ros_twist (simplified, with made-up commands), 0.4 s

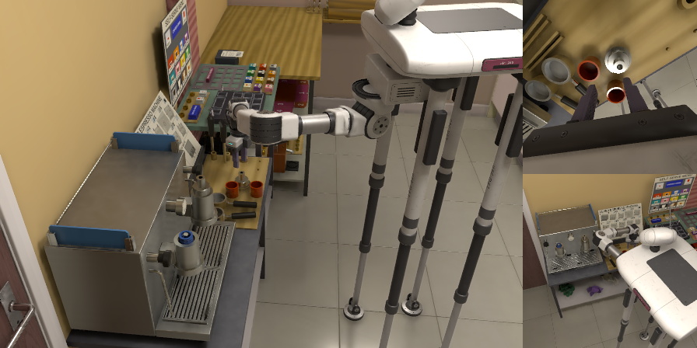R 632 -247 139, 0 1 -100, -62 -78 -1, 43. Base. Camera 782 1364 1211, -12 -81 -57, -99 15 0

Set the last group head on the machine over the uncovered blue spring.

twist: {linear: {x: -0.016, y: -0.048, z: -0.076}, angular: {x: 0.01, y: 0.02, z: 0.30}}
gripper: {position: 0.043}
cmd_vel: {linear: {x: 0.000, y: 0.000}, angular: {z: 0.000}}
